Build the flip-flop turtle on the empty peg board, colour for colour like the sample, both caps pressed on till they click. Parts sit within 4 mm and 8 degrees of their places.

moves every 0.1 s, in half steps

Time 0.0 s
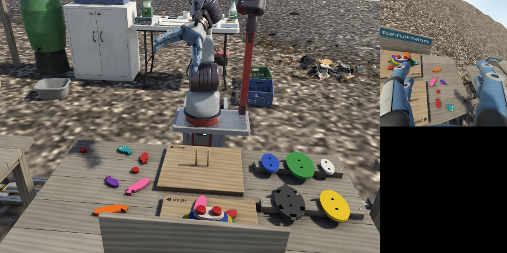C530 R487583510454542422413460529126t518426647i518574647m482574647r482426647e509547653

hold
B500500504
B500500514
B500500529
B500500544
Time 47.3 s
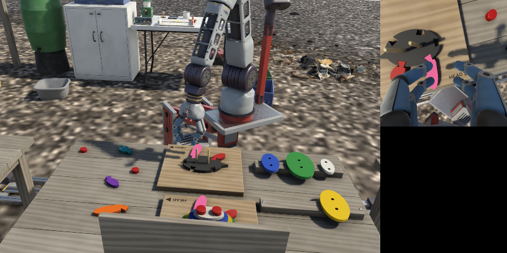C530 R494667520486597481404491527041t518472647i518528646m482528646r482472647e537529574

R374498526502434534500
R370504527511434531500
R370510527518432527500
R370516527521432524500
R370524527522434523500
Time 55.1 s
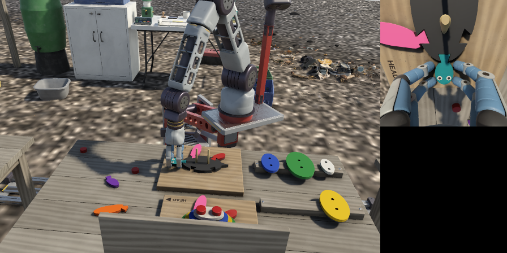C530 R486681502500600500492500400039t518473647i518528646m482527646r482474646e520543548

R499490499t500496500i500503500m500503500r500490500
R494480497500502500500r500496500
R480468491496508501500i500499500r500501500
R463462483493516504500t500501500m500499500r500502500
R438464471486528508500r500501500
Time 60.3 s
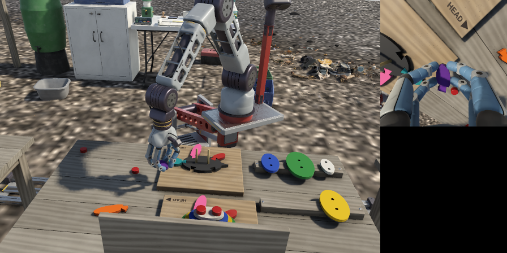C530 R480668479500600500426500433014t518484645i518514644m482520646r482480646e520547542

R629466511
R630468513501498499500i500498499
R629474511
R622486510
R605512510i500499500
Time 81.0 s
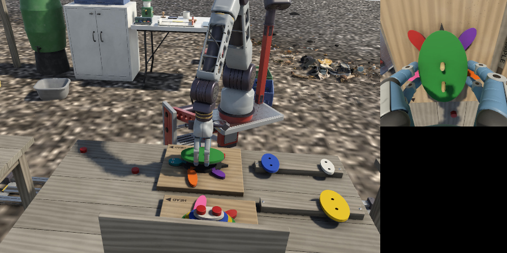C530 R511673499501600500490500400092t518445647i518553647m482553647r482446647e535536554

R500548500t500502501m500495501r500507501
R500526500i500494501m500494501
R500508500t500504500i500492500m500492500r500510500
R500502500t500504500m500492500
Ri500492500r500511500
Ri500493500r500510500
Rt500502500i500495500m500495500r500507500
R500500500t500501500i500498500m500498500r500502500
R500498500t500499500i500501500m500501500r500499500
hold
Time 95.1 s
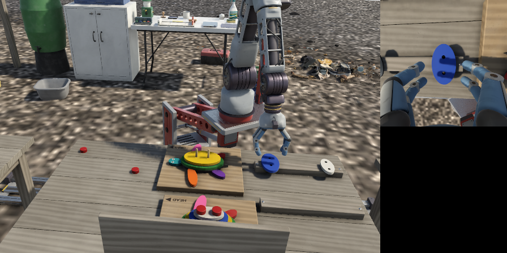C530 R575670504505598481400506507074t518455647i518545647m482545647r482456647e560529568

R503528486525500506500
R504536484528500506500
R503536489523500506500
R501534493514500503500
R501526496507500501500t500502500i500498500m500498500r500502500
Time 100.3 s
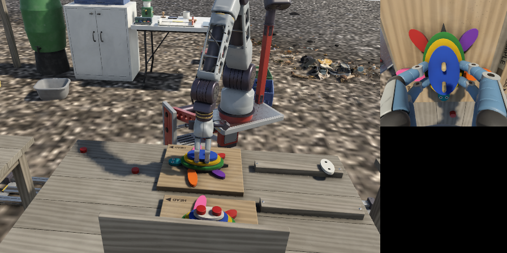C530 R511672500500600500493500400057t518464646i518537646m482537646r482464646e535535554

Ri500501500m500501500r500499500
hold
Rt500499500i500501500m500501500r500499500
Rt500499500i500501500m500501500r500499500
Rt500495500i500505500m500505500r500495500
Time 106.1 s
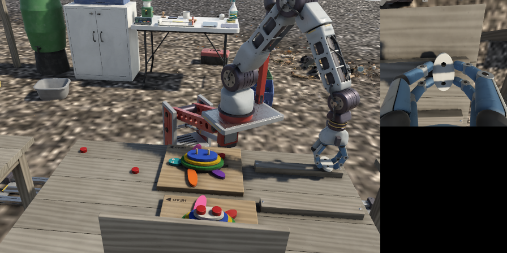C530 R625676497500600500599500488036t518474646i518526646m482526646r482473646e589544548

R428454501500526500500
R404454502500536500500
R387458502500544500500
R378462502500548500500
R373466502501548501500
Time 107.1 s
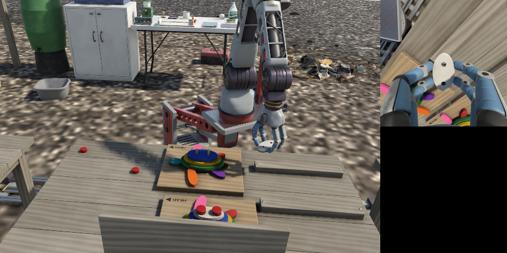C530 R566659498500600500562500421036t518474646i518526646m482526646r482473646e559530565

R368486503501548501500
R368488503500550500500
R368492500500550503500
R368496500500550503500
R370502501500548503500
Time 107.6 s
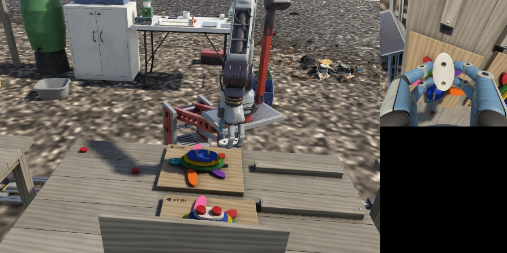C530 R532657499501600500522500402036t518474646i518526646m482526646r482473646e548529567

R377506503500546503500
R397514500501538501500
R422518501501530501500
R452518500499518501500
R476514498499508501500
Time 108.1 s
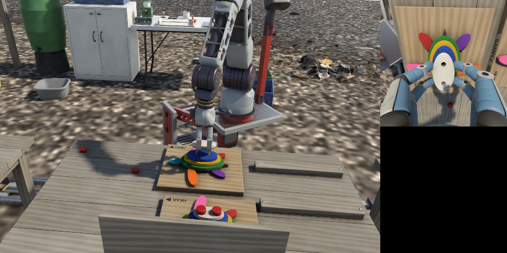C530 R512660500501600500495500400036t518474646i518526646m482526646r482473646e539532562

R492510500
R499506499501500501500
hold
hold
hold
R500500500499502499500
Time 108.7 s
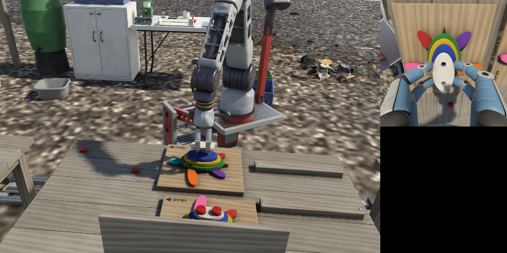C530 R511661500500600500495500400036t518474646i518526646m482526646r482473646e538532561

R500502500
R500508500500500497500
R501514499500500497500
R500518500
R500520500
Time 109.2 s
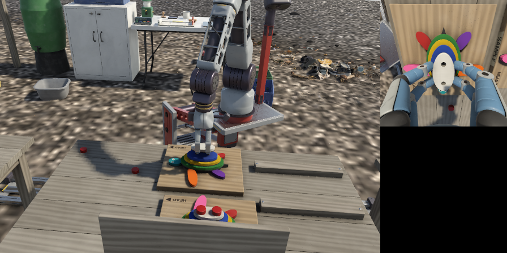C530 R511664500502600500494500400036t518474646i518526646m482526646r482473646e537533560

R500522500
R500520500
R500516500
R499512499
R500508500
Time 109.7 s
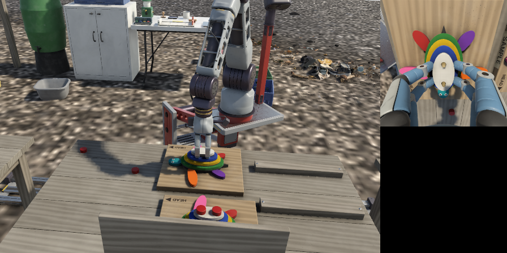C530 R511668499502600500494500400036t518474646i518526646m482526646r482473646e536534557

hold
hold
R500500500t500502499i500497499m500496499r500503499
R500498500t500499500i500499500m500499500r500500501
Ri500501500m500501500r500499500
hold
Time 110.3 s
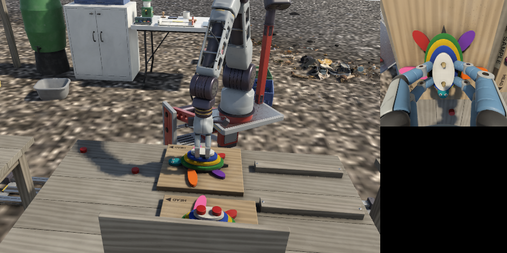C530 R511668500502600500494500400039t518473646i518528647m482527646r482472646e536534557

Rt500499500i500501500m500501500r500499500
Ri500501500m500501500r500499500
Rt500495500i500505500m500505500r500495500
R500498500t500494500i500506500m500506500r500493500
R500488500
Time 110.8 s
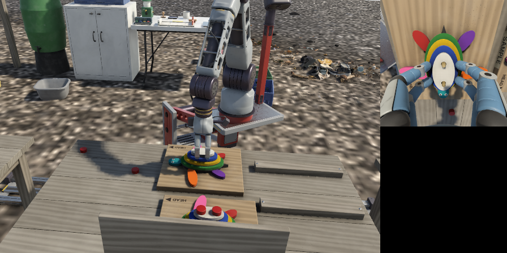C530 R511668500502600500494500400049t518467646i518533647m482532646r482467646e536534557

R499478499t500499500i500501500m500502500r500499500
R487466498499496501500
R470460498497488503500t500501500i500498500m500499500
R443468499490478507500i500499500m500500501
R419484495484470513500t500504499i500494499m500494499r500506499
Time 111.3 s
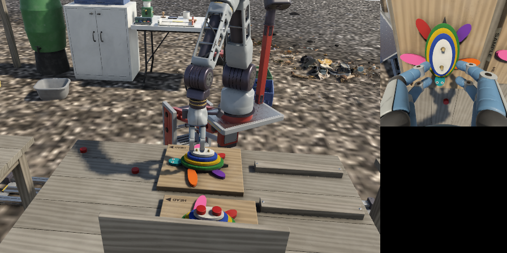C530 R503660499499600495505495400049t518467646i518532647m482533647r482467646e536532562

R397504495480462522500t500501500i500499500m500499500r500501500
R387522493479456527500t500503500i500496500m500497500r500503500
R380536495481454530500t500500501i500499500m500499500r500500501
R378540493488454531500t500504500i500493499m500493499r500506499
R378542493497456528500t500501500i500499500m500499500r500501500
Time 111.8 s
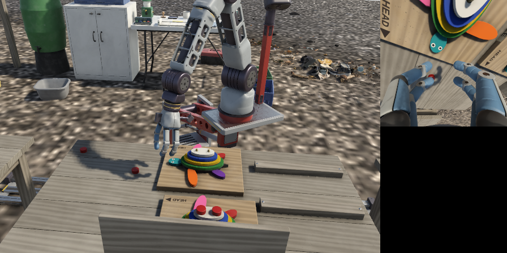C530 R474667497482596477544487411039t518471646i518526646m482527646r482472646e526535561

R380542492505458523500
R391540492510462516500t500504500i500496500m500496500r500505500
R407534493510466513500t500501500i500500501m500499500r500500501
R434524495508476509500t500502500i500498500m500498500r500502500
R458516497506486506500t500499500i500502500m500501500r500499500
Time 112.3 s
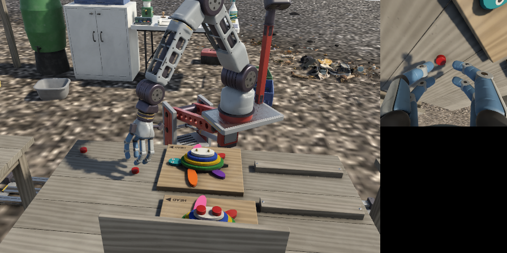C530 R450675495479595478568499427036t518474646i518525647m482526646r482474646e510545553

R480508497503492503500
hold
hold
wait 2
R499504499
R496510496
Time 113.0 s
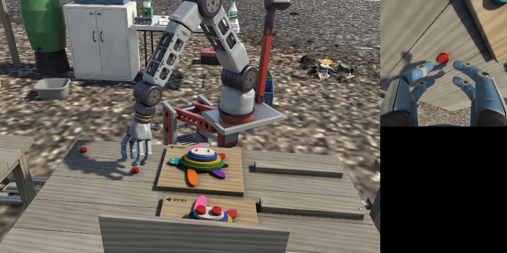C530 R449676495478595478570500429038t518473646i518527646m482526646r482473646e508546553

R490520493
R489526491
R492530491500502500500
R493530493
R496526496
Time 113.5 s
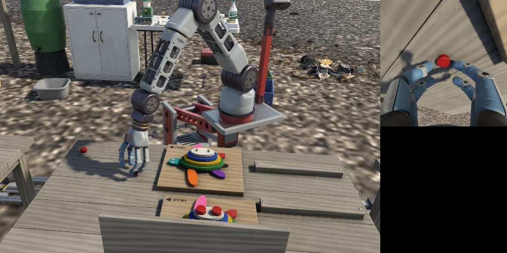C530 R446683493478595479569500428038t518473646i518527646m482526646r482473646e504550549

R499520499t500501500i500499500m500499500r500501500
R501514501t500504500i500495500m500496500r500504500
R500508500
R500504500t500504500i500495500m500496500r500504500
Rt500504500i500495500m500496500r500504500
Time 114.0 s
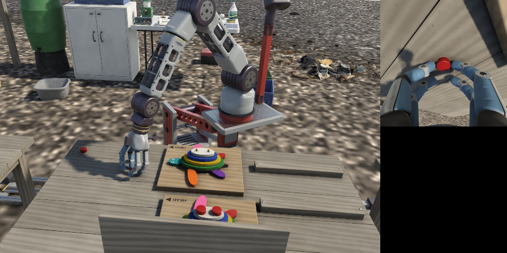C530 R446686493478595479569500428029t518477646i518522646m482522646r482477646e503552547

Rt500504500m500496500r500504500
Rt500501500i500499500m500499500r500501500
Rt500503499i500495498m500496499r500504499
Rt500505498i500491497m500494498r500507498
hold
Rt500504499i500494499m500498499r500502499
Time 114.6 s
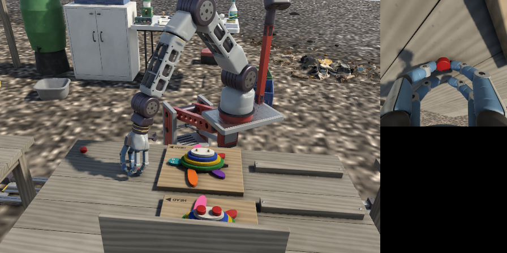C530 R446686493478595479569500428024t518480646i518520646m482515645r482485645e503552547

R500500500t500503499i500496499m500501500r500499500
R503492500m500501501
R507482501500498500500
R525466500500494500500
R548452500500492500500
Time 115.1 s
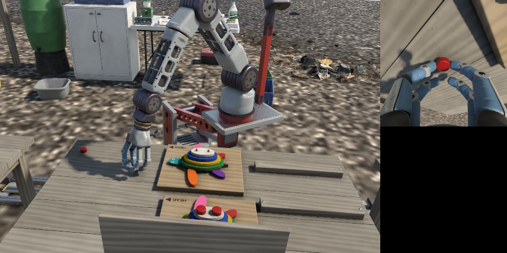C530 R450681493479595478571500430024t518480646i518520646m482516645r482484645e505550549

R581442502500486500500
R605438504500482500500
R623436506500478500500
R629438506501476499500
R631440506501476499500
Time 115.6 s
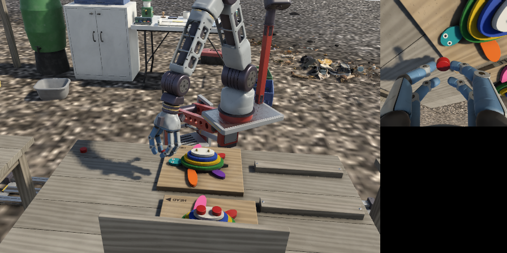C530 R478665494482595475582500443024t518480646i518520646m482516645r482484645e525536559

R634446506500476500500t500504499i500494499m500499500r500501500
R637458506500476500500t500505499i500493498m500498499r500502500
R631474506500476500500t500506499i500492498m500497499r500503500
R613492504500480500500i500491498m500497499
R589506502499484499500t500506498m500497499r500503499
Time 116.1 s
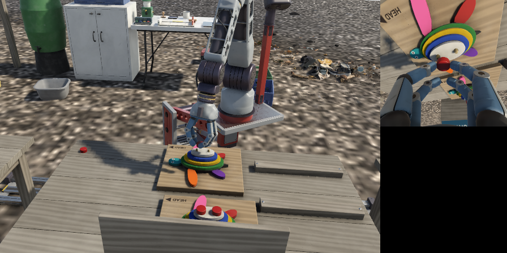C530 R510658495486595472592502460024t518480647i518520647m482513644r482487645e543528572

R557514501499490499500
R528512500t500504498i500494498m500502500r500499500
R510508499t500504499m500503501r500497501
R503504500501498499500
Rt500504499
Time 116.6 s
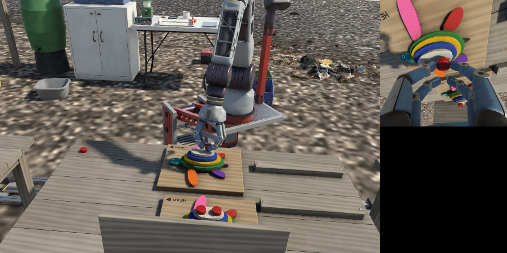C530 R515660495488595471593501463024t518480647i518520647m482514645r482486645e545528571

hold
hold
hold
R501504499
R501510499
R503516500
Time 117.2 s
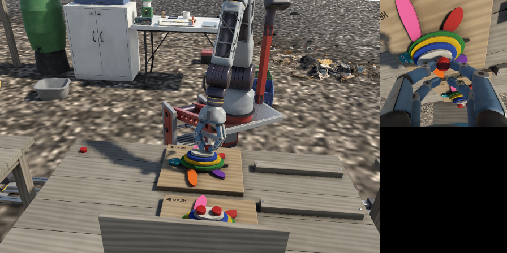C530 R516661495488595471593501463024t518480647i518520647m482514645r482485645e544529571

R501516501
R500514500
R500508500
R500504500
hold
hold
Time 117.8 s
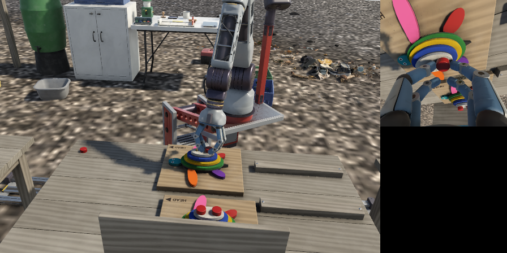C530 R516663495488595471593501463024t518480647i518519646m482514645r482485645e544529568

R500500500t500504499i500496499
R500498500t500501500i500499500
Rt500499500i500501500
Rm500501500r500499500
Rt500499500i500501500m500502500r500498500
Rt500499500i500501500m500502500r500498500
Rt500497500i500503500m500504500r500496500
R500498500t500495500i500505500m500507501r500493501
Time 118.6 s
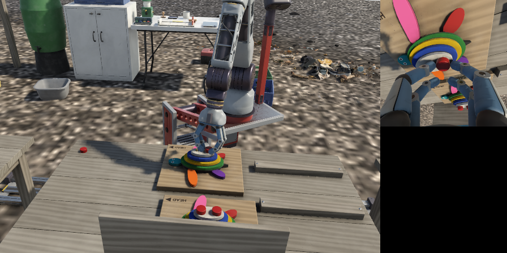C530 R516663495488595471593501463029t518477647i518522647m482517645r482483645e544529569

R500494500t500497500i500504500m500508501r500492501
R500486500t500503500i500498500m500501502r500499502
R500480500t500506500i500495500m500497501r500503501
R500476500t500506500i500495500
R500486497509498497500t500506500i500495500m500495500r500505500
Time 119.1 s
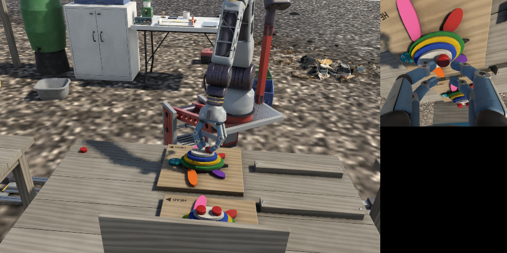C530 R516660495488595471593501463026t518479647i518521647m482520647r482480647e545528572

R499496496518498493500t500506500i500495500m500495500r500505500
R497506494528498489500t500506500i500495500m500495500r500505500
R497506494533500485500t500506500i500495500m500495500r500505500
R496506493531500486500t500505500i500495500m500495500r500505500
R497506494526498489500i500495500m500495500r500505500
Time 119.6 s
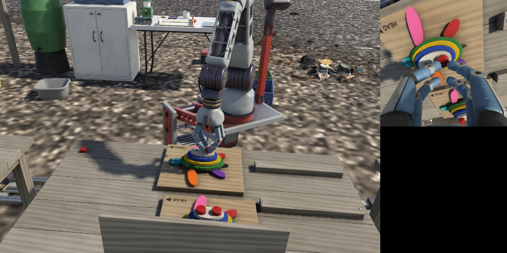C530 R515660495497600493593500464009t518489647i518514647m482513647r482487647e541531563

R497504497517498495500t500503499i500497499m500497499r500503499
Rt500507497i500490496m500491496r500510496
Rt500501500i500498500m500499500r500501500
Rt500498501
hold
hold
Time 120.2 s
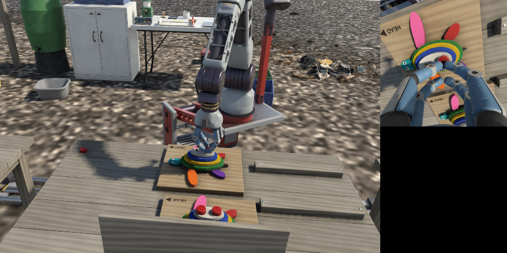C530 R515660495500600500594500465002t518491647i518509646m482509646r482491646e540533559

R501506501
R501512501m500501500r500499500
R501518501
R500520500
R500528500
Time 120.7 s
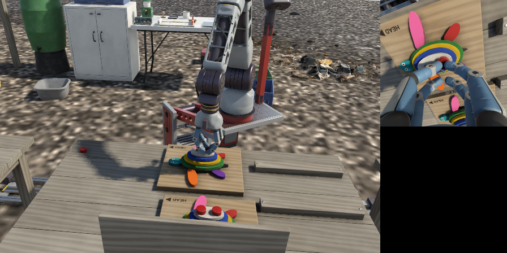C530 R515662495500600501594500465003t518490646i518509646m482510646r482491646e539533558

R500534500
R500534500i500502501m500499499r500501499
R500536500t500503499i500496499m500494497r500506497
R503536500t500508498i500490497m500488495r500512495
R503536500t500512495i500483493m500482491r500518491
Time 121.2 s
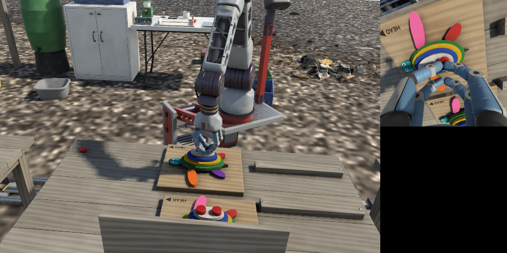C530 R514663495500600502594501465000t519492644i518506643m482506645r482494645e539534557

Rt500516493i500478489m500476486r500524486
Rm500477487
Rm500477486
R507536499r500524486
R507540499
R507542499t500516494i500480489m500476486
Rt500517493i500479488m500475485r500525485
Ri500478488m500474484r500526484
hold
Rt500518492i500477487m500473483r500527483
hold
R508538500
